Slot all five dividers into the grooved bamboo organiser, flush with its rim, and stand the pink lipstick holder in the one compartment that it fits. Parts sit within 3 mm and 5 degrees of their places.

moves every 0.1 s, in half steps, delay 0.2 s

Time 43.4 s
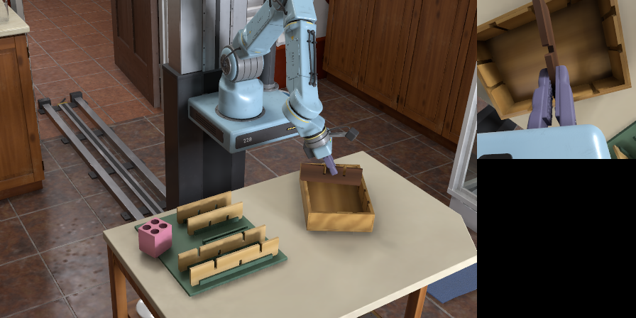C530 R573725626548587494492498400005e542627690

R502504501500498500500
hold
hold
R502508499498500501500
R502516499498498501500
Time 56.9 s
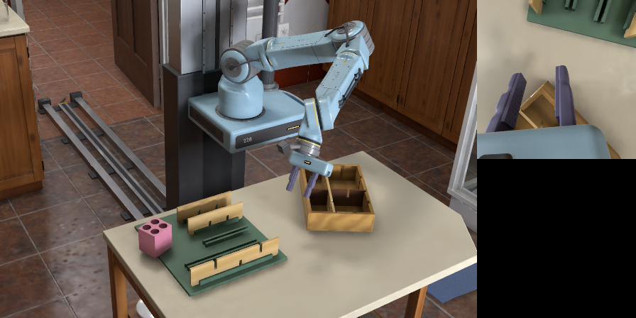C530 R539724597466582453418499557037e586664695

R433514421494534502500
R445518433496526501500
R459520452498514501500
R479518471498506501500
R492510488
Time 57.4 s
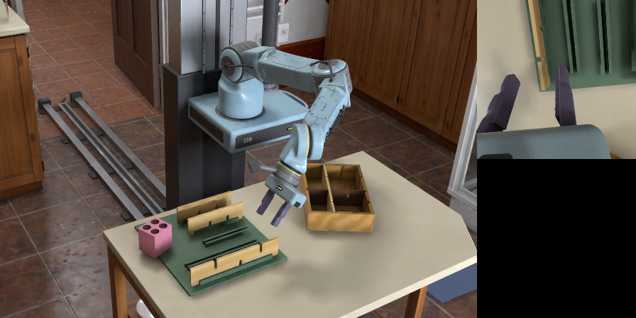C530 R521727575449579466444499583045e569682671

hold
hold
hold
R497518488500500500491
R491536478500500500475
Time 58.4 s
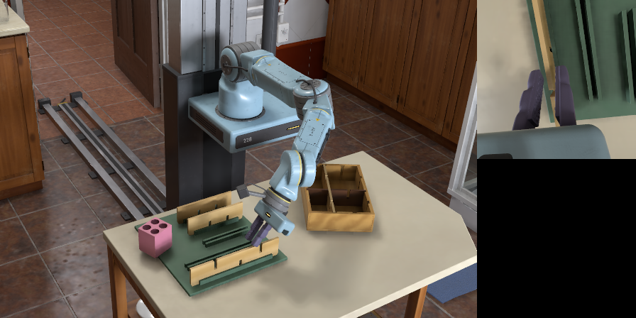C530 R515739565447579467446499584015e557693662

hold
hold
R500500500500498500485
hold
hold
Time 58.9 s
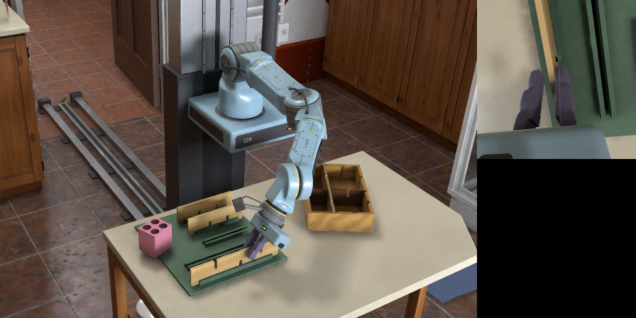C530 R513744562447578467446499584015e552697660

hold
hold
hold
hold
hold
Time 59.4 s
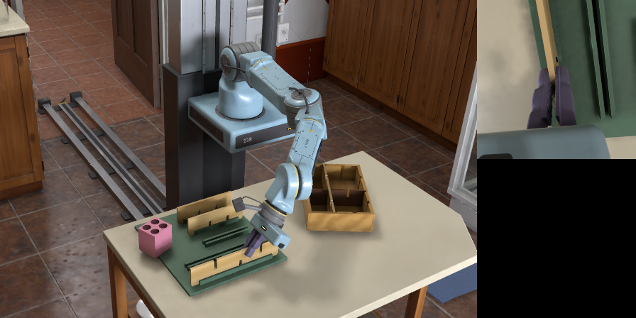C530 R513744562448578467445499584005e552697660

R500474500
R500448500
R505420503499494498500
R510410505500484500500
R522426512500468500500e539422533
R530456518500454500500e546414543
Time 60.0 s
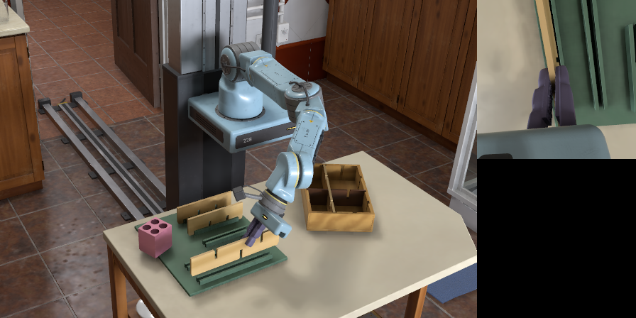C530 R514734562449579466444499583005e553690661

R536476523500448500500e540416545
R534490523500448500500e526428538
R533496520500448500500e508430533
R535498521500450500500
R535500521502448499500
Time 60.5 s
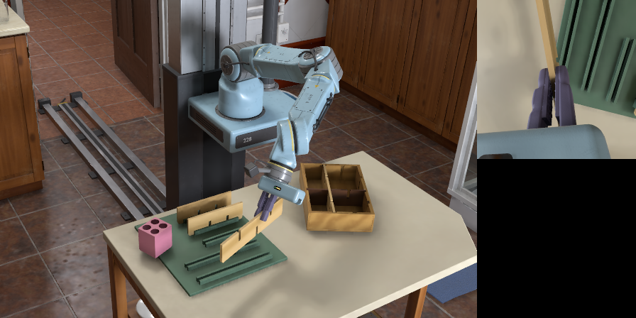C530 R521722567467578448416500553005e562669671

R533502522502448499500
R534502523500448500500
R536500525500448500500
R538500524502446499500
R539500526502442499500
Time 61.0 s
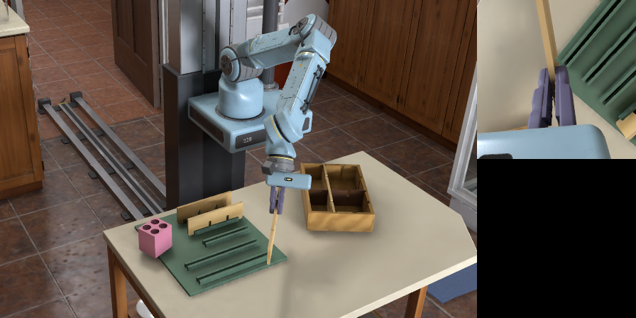C530 R531722573494578438400499508005e555649676

R542498531499436498500
R542498531499434498500
R543500533500432500500
R544502535502434499500
R542502538502432499500
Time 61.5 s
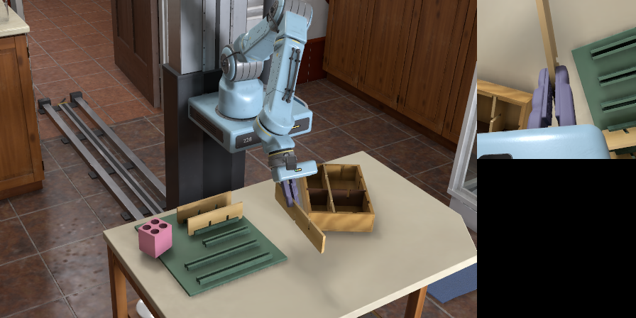C530 R542722581528578445411499454005e539638677

R540500536502430499500
R540502536502432499500
R538502537502432499500
R538502539502432499500
R536504539502432499500
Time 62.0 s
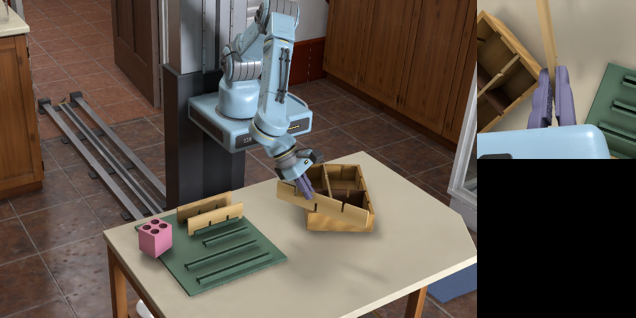C530 R553722591555579472455499411005e531638674

R536504539500432500500
R532504539500432500500
R532502539502434499500
R532502539502432499500
R531502537500434500500
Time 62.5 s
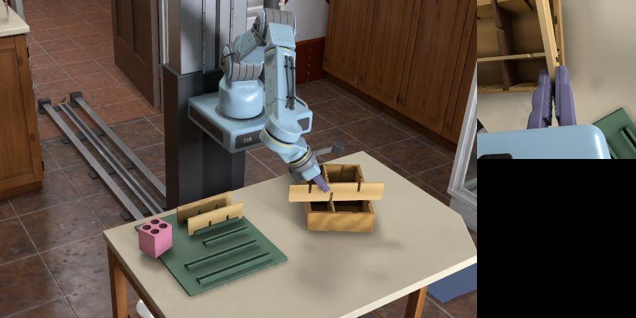C530 R564722601561579510517499401005e530645669

R531502537500434500500
R531502537502434501500
R531502537502432499500
R531502535500434500500
R531504535500434500500
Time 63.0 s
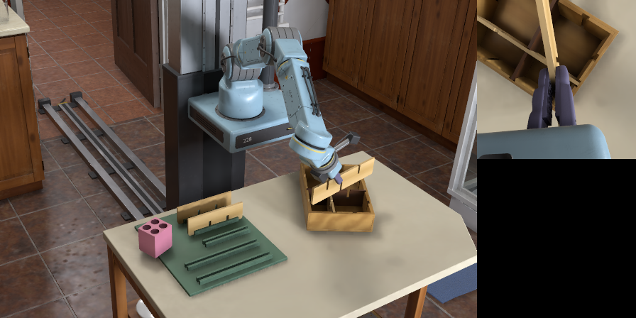C530 R573722612542579545572500431005e535655665

R533508536500436500500
R531514535500442500500
R527518530500452500500
R524526524500466500500
R515522514500482500500
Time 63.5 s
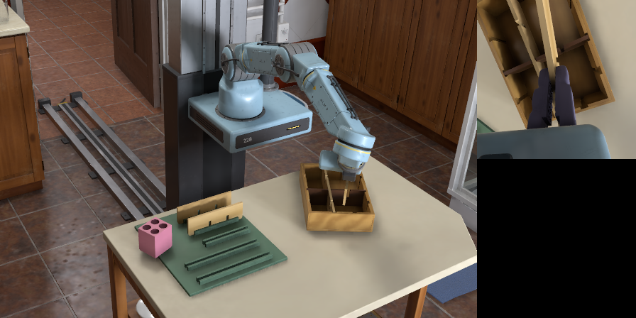C530 R581724621510579561599500485005e546665664

R504510507
R501502502500498500500
hold
hold
R498508499500502500500
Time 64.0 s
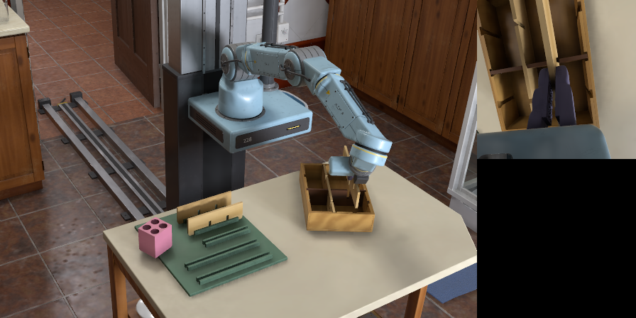C530 R584728625499579561600500502005e551667665

R493516498
R494518500
R498516501499500498500
R500516500
R500518500
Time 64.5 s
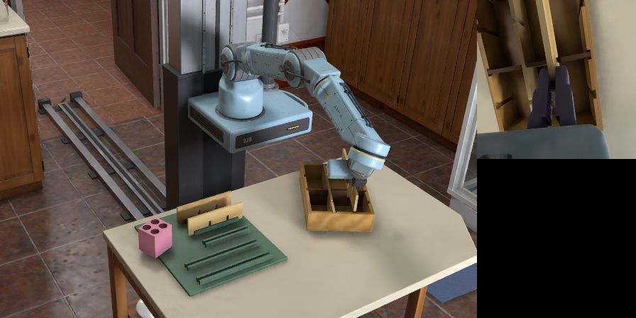C530 R583731625499579561600500501005e551668665

R500520500
R500522500
R500524500
R500524500
R498524501
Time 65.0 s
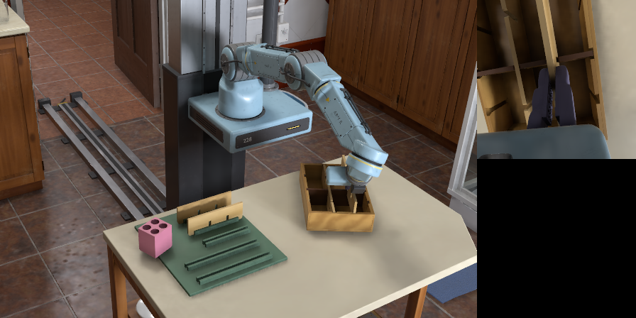C530 R584736625500579561600499501005e552670664

R498524501
R500524500
R500524500
R500514500
hold
